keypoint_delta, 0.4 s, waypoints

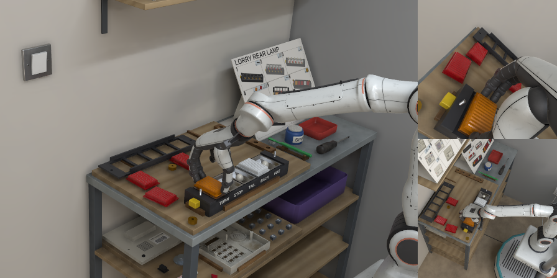R 73 881 1505, 5 100 5, -75 0 66, 70, tips 21 20 177, 34 112 178, 8 112 178, -15 60 82, -31 59 74. Camera 969, 3 45 89, 100 -7 0

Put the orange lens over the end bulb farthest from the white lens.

R500507500490499510511499492t500507500i499497501m500497500r500500500l501500500
